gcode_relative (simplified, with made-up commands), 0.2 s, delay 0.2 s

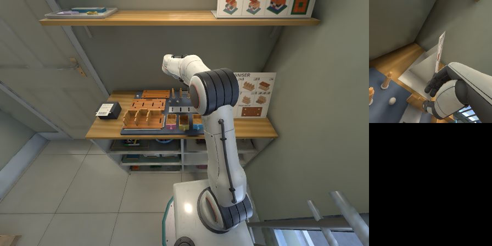R 654 -23 122, -1 -11 -99, -10 -99 11, 20, tips 21 46 177, 33 87 178, 9 87 178, -14 57 93, -31 56 85. Base. Camera 18 147 655, 64 -8 -77, -12 -99 0

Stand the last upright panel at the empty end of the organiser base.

G91 G1 X0.4 Y-0.1 Z-15.3 A0.0 B0.0 C0.0 S19.7
